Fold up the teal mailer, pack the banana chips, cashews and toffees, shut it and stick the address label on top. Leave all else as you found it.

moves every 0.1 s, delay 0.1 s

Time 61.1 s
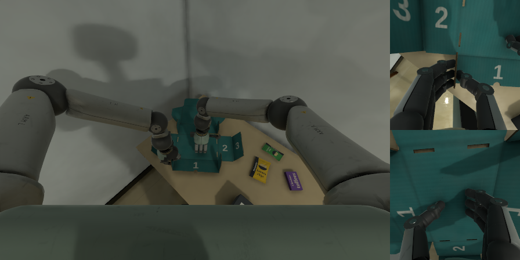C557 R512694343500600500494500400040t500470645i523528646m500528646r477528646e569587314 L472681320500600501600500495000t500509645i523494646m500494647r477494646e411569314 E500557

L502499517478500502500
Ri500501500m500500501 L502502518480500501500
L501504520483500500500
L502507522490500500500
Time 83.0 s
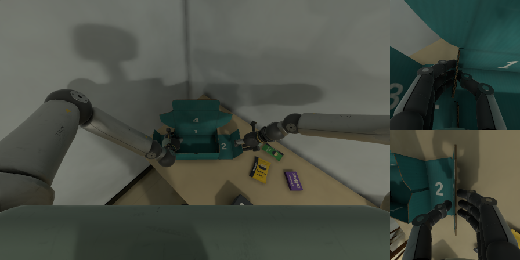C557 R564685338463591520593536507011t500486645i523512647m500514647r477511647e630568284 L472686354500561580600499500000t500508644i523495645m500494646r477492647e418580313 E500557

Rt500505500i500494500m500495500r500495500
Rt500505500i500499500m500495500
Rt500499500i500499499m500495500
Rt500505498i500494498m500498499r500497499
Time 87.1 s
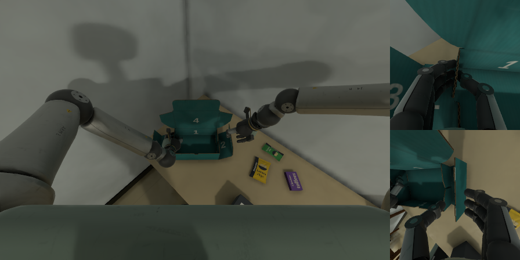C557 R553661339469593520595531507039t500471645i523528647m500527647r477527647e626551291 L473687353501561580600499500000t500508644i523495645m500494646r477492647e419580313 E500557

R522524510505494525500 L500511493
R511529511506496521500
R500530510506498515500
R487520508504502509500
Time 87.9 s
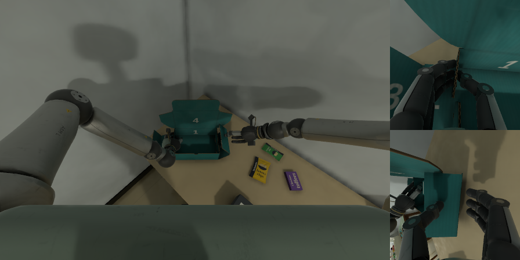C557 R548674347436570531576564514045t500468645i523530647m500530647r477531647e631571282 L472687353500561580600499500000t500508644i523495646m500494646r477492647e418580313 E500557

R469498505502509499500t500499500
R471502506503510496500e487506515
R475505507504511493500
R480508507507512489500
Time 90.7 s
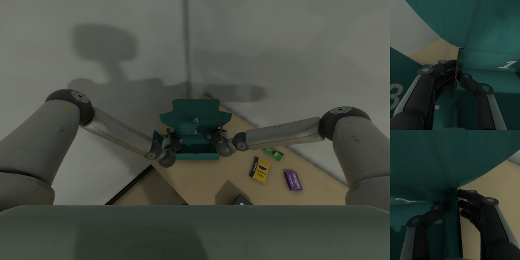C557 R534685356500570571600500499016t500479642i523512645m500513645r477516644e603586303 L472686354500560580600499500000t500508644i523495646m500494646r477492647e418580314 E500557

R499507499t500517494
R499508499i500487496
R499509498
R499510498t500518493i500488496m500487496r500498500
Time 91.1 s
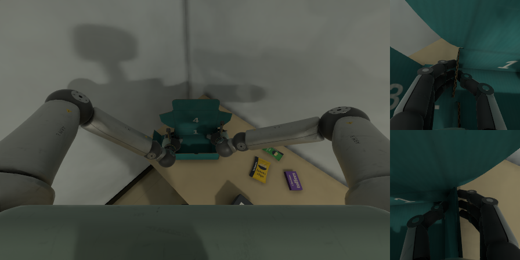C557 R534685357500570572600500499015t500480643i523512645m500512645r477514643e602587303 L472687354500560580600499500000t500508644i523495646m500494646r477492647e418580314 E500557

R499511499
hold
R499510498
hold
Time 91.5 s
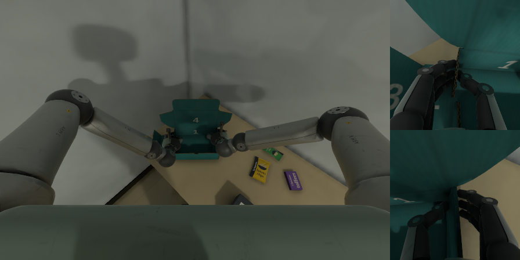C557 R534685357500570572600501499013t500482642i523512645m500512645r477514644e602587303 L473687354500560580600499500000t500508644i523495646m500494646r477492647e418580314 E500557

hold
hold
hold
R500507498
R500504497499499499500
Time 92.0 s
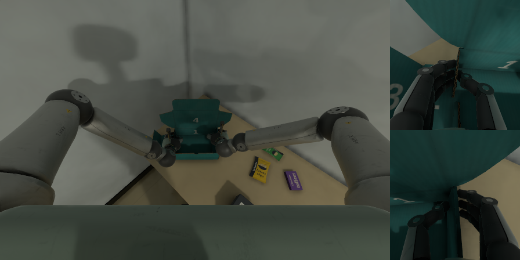C557 R534685357500570572600501499013t500482642i523512645m500512646r477514644e602587303 L473687354500560580600499500000t500508644i523495646m500494646r477492647e418580314 E500557

R501501497500499499500
R501499497
R501499497500499500500t500518493i500487496m500486495r500497499
hold
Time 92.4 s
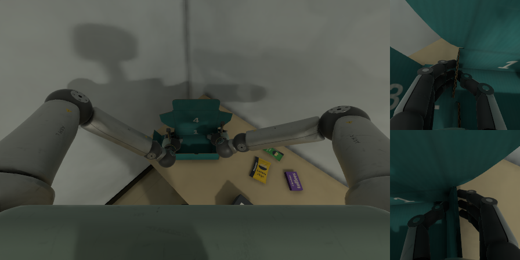C557 R535685356500569572600500499013t500481643i523511646m500512646r477514644e603586303 L473686353501560580600499500000t500508644i523495646m500494646r477492647e418580313 E500557

hold
R500500498t500520492i500487495m500486495r500498500
hold
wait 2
R500503498499499499500t500518492i500488495m500487495r500499499
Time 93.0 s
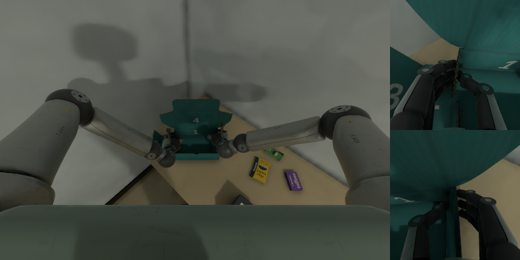C557 R535685355500569572600500500013t500481643i523511646m500511647r477513644e603586303 L473686353501560580600499500000t500508644i523495646m500494646r477492647e418580313 E500557

R500506498498499499500t500514494i500490496m500489496r500501500
R500508498497499500500t500512496i500491497m500491497r500503501
R500511497497499500500t500510497i500492497r500503501
R500513497496499499500t500508498i500493498m500492498
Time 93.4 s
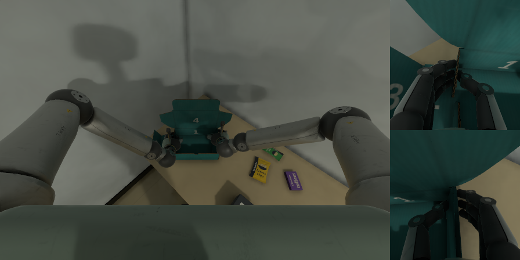C557 R535685356500570571600501499013t500481643i523511646m500511647r477515645e603586303 L473687354501560580600499500000t500508644i523495646m500494646r477492647e418580314 E500557

R500516497t500507498
R499517496496498499500t500506498r500501500 L500512494
R500515497496499499500t500506498i500493498m500492497r500502501
R500512497i500493498m500492497
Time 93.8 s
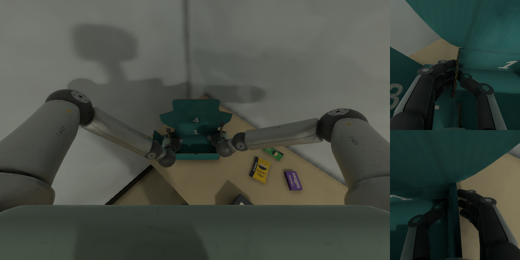C557 R534688356500573569600501499015t500480643i523512647m500512647r477517645e602588302 L473687354501560580600499500000t500508644i523495646m500494646r477492647e418580314 E500557

Rt500506499
hold
hold
R500506497t500508498m500491497r500499500
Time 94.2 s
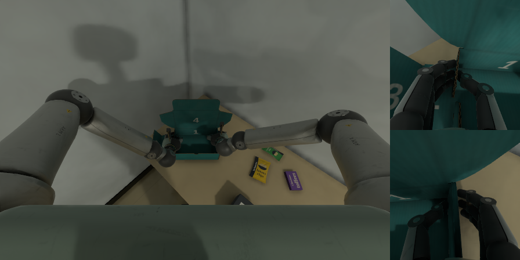C557 R535689356500574568600500499015t500480644i523512647m500512647r477518646e602589302 L473687354501560580600499500000t500508644i523495646m500494646r477492647e418580314 E500557

R500503497t500516494i500488495m500487495r500495498
R500500498t500521491i500486494m500485494r500492497 L499512493
R500498498i500485494
Rt500521491i500484494m500483494 L499511493
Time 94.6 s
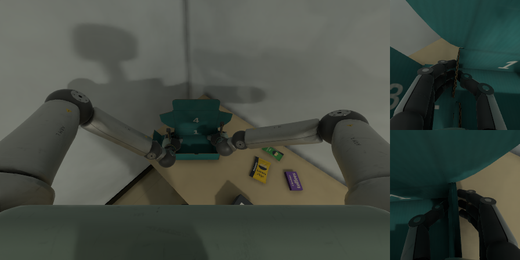C557 R535688355500574567600500499013t500481644i523511647m500512647r477513644e603588301 L473686353501560580600499500000t500508644i523495646m500494646r477492647e418580313 E500557

R500498498500499500500m500483493
hold
hold
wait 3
R499502498502499500500t500517493i500488495m500487494r500499500
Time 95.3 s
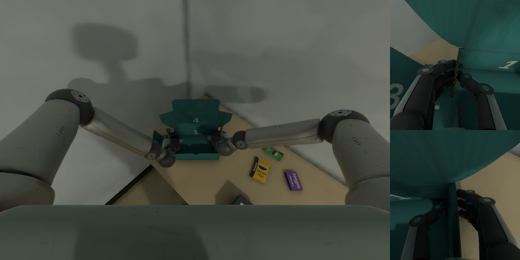C557 R535688355500574567600500500012t500481644i523510647m500511647r477513644e603588301 L473686353501560580600499500000t500508644i523495646m500494646r477492647e418580313 E500557

R499505497507498501500t500514495i500489496m500488495r500501501
R499507497508498501500t500512496i500490496m500489496r500502501
R500510498t500510497i500490496m500489496r500502501
R500512498505499500500t500509497i500491496m500490496
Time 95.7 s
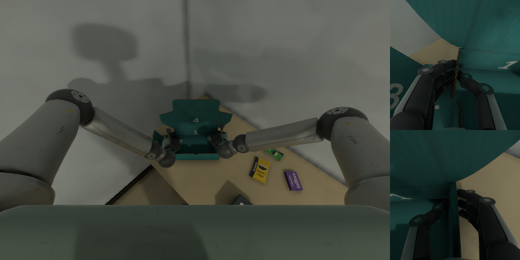C557 R535688355499571570600501501013t500481644i523511648m500512648r477514645e603587302 L473687353501560580600499500000t500508644i523495646m500494646r477492647e418580314 E500557

R500512498t500508497 L500512494
R500514498i500492497m500491497r500501500
R500515498t500507498 L499512494
R500516498r500501500
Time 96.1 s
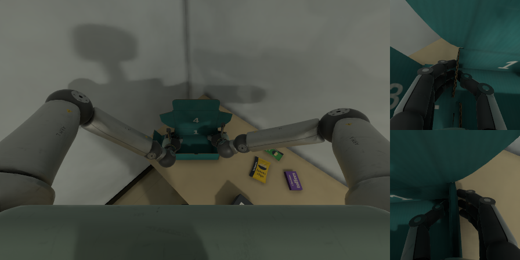C557 R535688356498571570600504499013t500481644i523511647m500512648r477515645e603587303 L473687354501560580600499500000t500508644i523495646m500494646r477492647e418580314 E500557

R500517498t500506498m500491497r500501500
R500518498
Ri500493497
hold
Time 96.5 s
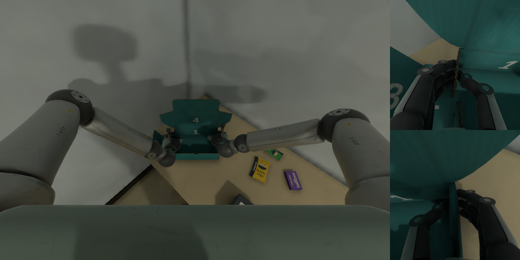C557 R534688356497571570600505499014t500481644i523511647m500512648r477516645e603588303 L472687354501560580600499500000t500508644i523495646m500494646r477492647e418580315 E500557

Rm500491497
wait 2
R500516498t500511495i500489496m500488495r500497499
R500513498t500519492i500485494m500484493r500493498
R500511498t500520491i500484494m500483493
R500509498t500520491i500484493m500483493r500493498
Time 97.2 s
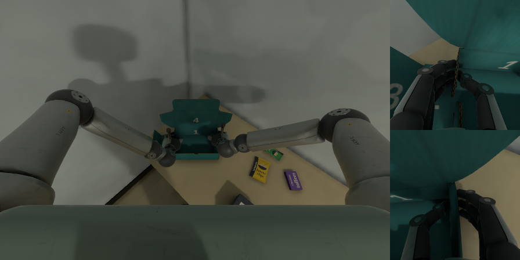C557 R535688356498572570600504499011t500483643i523511647m500512647r477513644e603587302 L473686354501560580600499500000t500508644i523495646m500494646r477492647e418580314 E500557

Rm500483493
R499508498r500495498
R499507498
R499506498 L499511494
hold
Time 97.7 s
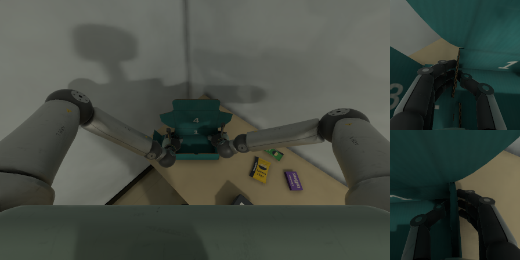C557 R535688355499571570600502499010t500483643i523510647m500511647r477513644e603587302 L473686353501560580600499500000t500508644i523495646m500494646r477492647e418580314 E500557

hold
R499505498503497499500
R499505498502497499500
R498503498501498500500
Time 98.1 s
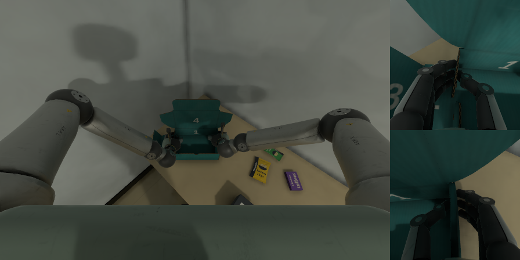C557 R535689355499573569600501500009t500483643i523510647m500510647r477512644e603587302 L473686353501560580600499500000t500508644i523495646m500494646r477492647e418580314 E500557

R498502498500498500500
R498502498500498500500
hold
hold
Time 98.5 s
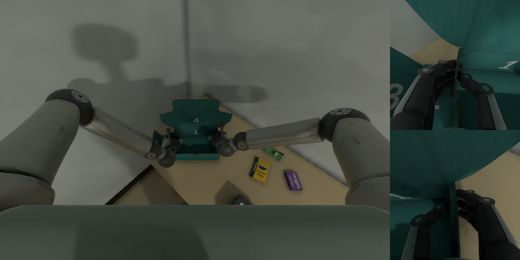C557 R535689355499573568600501501009t500483643i523510647m500510647r477512644e603587302 L473686353501560580600499500000t500508644i523495646m500494646r477492647e418580314 E500557

hold
hold
R498504498498500498500t500515493i500488495m500487495r500499500
R498506497495501497500t500511495i500490496m500489496r500502500
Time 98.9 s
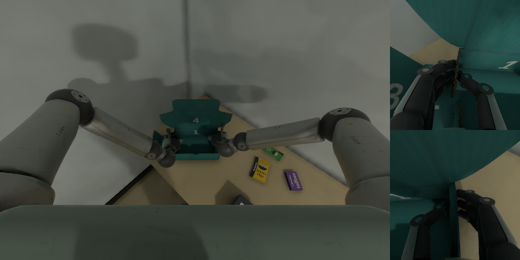C557 R535689355500574567600500500009t500483643i523510647m500510647r477512644e603588302 L473686353501560580600499500000t500508644i523495646m500494646r477492647e418580314 E500557

R497508497493502496500t500509497i500491497m500491497r500503501
R498510496493502496500t500507498i500492498m500492497
R498512495493502496500t500505498r500502501 L499512494
R498513495492502495500t500504499i500493498
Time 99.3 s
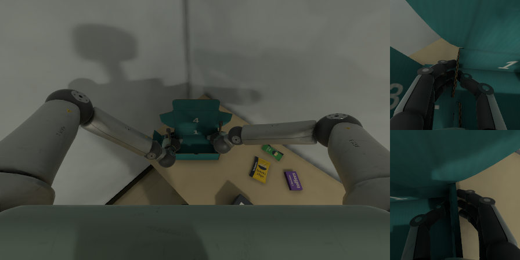C557 R535690355505578562600496496010t500483643i523511647m500511647r477514645e601591301 L473687354501560580600499500000t500508644i523495646m500494646r477492647e418580314 E500557

R498512496492502495500m500492497r500502500
R499511496492502496500t500504499
R499509496m500493498
Rt500504499i500493498r500501501
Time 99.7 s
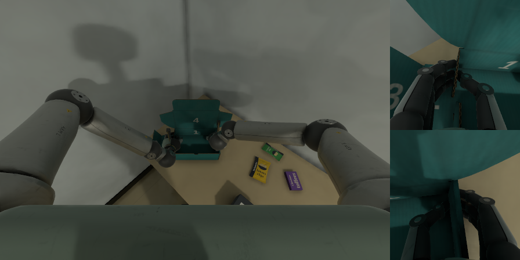C557 R535692354512583554599490493011t500482644i523511648m500511647r477516645e596597300 L473687353501560580600499500000t500508644i523495646m500494646r477492647e418580314 E500557

hold
Rr500501501
Rt500506498i500492497m500492497r500500501
R499505497t500513495i500488495m500488495r500497499
R500504497t500520491i500484493m500484493r500493498
R500502497t500520491
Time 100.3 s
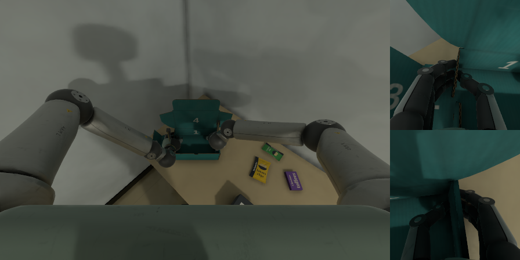C557 R535692354513583554599490493009t500483643i523510647m500510647r477514644e596597300 L473686353501560580600499500000t500508644i523495646m500494646r477492647e418580314 E500557

R499501497t500520491m500484494
R499501497499497503500i500484494
R500500497499495506500i500484493 L499511494
R500501497499494508500m500484493
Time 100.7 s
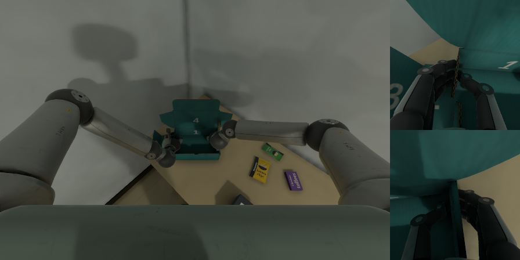C557 R535692354508584554600494495007t500484643i523509647m500509647r477511644e599595299 L473686353501560580600499500000t500508644i523495646m500494646r477492647e418580313 E500557

R500501497499494508500
R499500497499494508500
R499500497499494509500t500520490m500486494r500499501
R499500497499494509500
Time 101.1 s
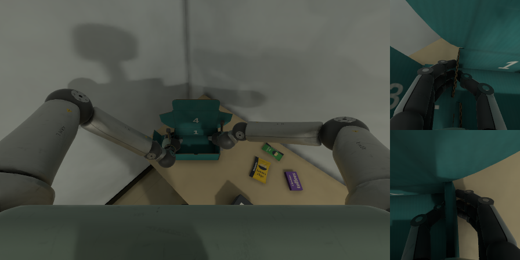C557 R536692354494584553600506502007t500484644i523508646m500508647r477510643e606591297 L473686353501560580600499500000t500508644i523495646m500494646r477492647e418580313 E500557

R498500497500494508500
R498501497500495505500
R497501497t500521489i500487495r500501501
L499511494
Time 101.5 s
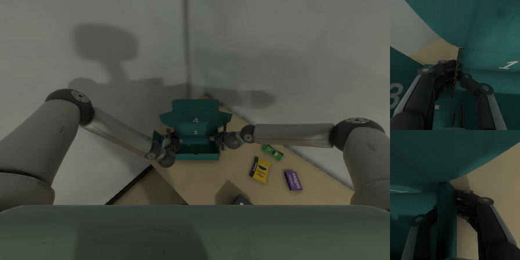C557 R536692354486583553599512507007t500483644i523507646m500507646r477509644e610590295 L472686353501560580600499500000t500508644i523495646m500494646r477492647e418580314 E500557

hold
hold
R496501497499500499500
R496501497500502496500
R496501497500503494500
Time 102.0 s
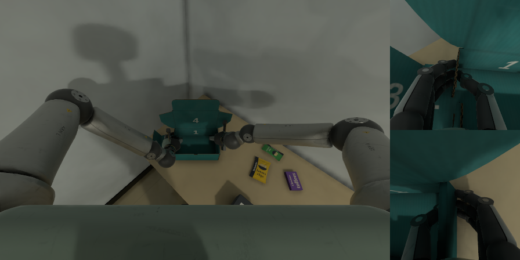C557 R536692354488584553599510505007t500483644i523507646m500507646r477509644e609590296 L472686353501560580600499500000t500508644i523495646m500494646r477492647e418580314 E500557

R496501498500503494500
R496501498500503494500
R496501498500503494500
R496501498500501496500
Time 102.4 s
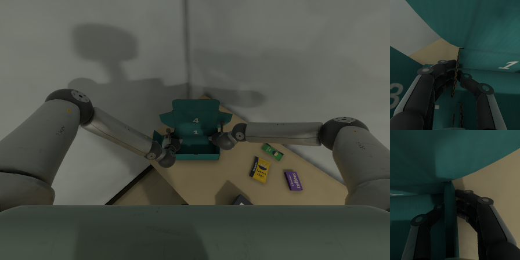C557 R535692354500584555600501499006t500484643i523507646m500508646r477509644e605592298 L472686353501560580600499500000t500508644i523495646m500494646r477492647e418580314 E500557

hold
hold
R497501498500500500500t500518491m500488495r500503501
R497504497503500500500t500515493i500488495m500489496r500505502
R497507497507499500500t500514494i500489496m500491497r500506503
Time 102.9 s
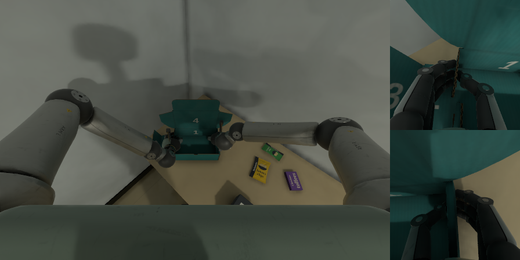C557 R535692353502584555600498498005t500485643i523508647m500508647r477509644e602593299 L472686353501560580600499500000t500508644i523495646m500494646r477492647e418580314 E500557

R497510497508499500500t500512494i500490496r500507503
R497512497509500500500t500509496i500491496r500502501
Rr500503501
Rt500507497i500492496 L499512495
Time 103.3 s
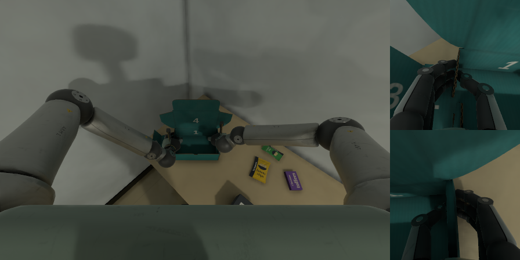C557 R535692354501580560600501497005t500486643i523508647m500508647r477510643e604593299 L473687354501560580600499500000t500508644i523495646m500494646r477492647e418580314 E500557

R497513496r500502502
R497514496t500506498i500492497m500491497
hold
R497515496r500502502
hold
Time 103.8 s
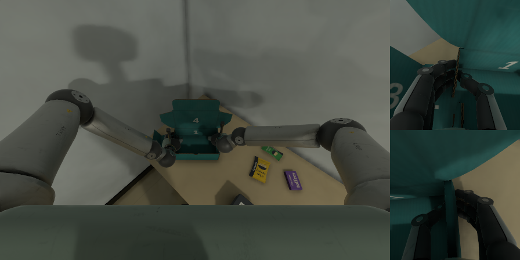C557 R535692355500580560600502496005t500486643i523508647m500509647r477511643e604593299 L472687354501560580600499500000t500508644i523495646m500494646r477492647e418580315 E500557

hold
hold
Rt500505498
R497516496
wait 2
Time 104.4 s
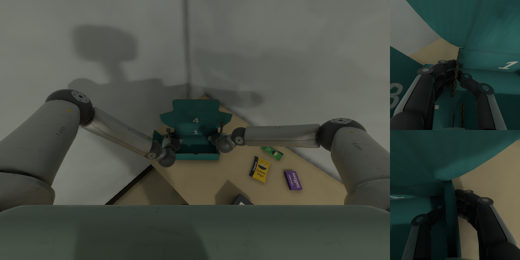C557 R535692355500580560600502496005t500486643i523508647m500509647r477511643e604593299 L472687354501560580600499500000t500508644i523495646m500494646r477492647e418580315 E500557

hold
R497517496507498495500i500493497m500492497r500503502
R497518496508498495500t500504498
R498519495
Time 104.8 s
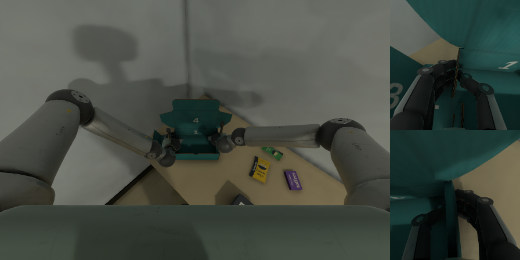C557 R535692355500579561600503496005t500486643i523508647m500509648r477511643e604593299 L472687354501560580600499500000t500508644i523495646m500494646r477492647e418580315 E500557

Rt500503499i500494497m500492497r500503502
R498520495507497494500
hold
R498521494t500502499
